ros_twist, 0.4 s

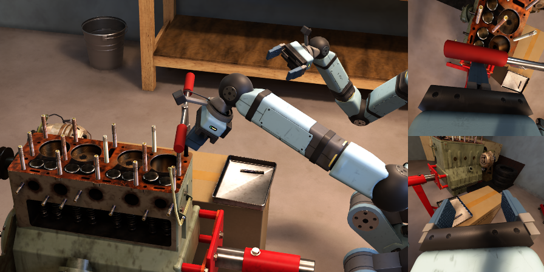R 569 -180 988, 66 75 -7, 72 -61 34, 94. L 713 527 1128, 54 9 -83, 16 -99 0, 0. Camera 440 1823 2032, 16 -82 -56, -98 -20 2

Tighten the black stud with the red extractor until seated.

right_twist: {linear: {x: 0.000, y: 0.000, z: 0.000}, angular: {x: 0.00, y: 0.00, z: 0.00}}
right_gripper: {position: 0.094}
left_twist: {linear: {x: -0.056, y: -0.022, z: 0.000}, angular: {x: -0.02, y: 0.03, z: -0.01}}
left_gripper: {position: 0.000}
